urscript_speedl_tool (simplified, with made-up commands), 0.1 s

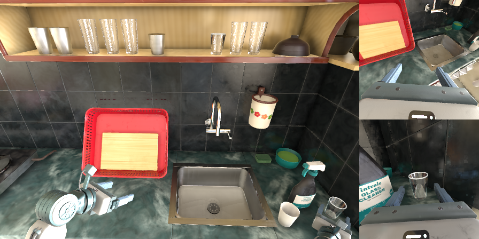R 666 742 497, 69 7 72, 72 0 -69, 78. L -209 526 435, 43 57 70, 85 1 -52, 92. Head 2 29. Camera 960, 0 49 87, 100 0 0

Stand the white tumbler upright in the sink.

right: speedl(in_tool([-0.004, -0.003, 0.084, 0.00, 0.00, 0.00]), a=5)
right: rq_move(73)
left: speedl(in_tool([0.000, 0.000, 0.000, 0.00, 0.00, 0.00]), a=5)
left: rq_move(43)
set_head([0.00, 0.00])
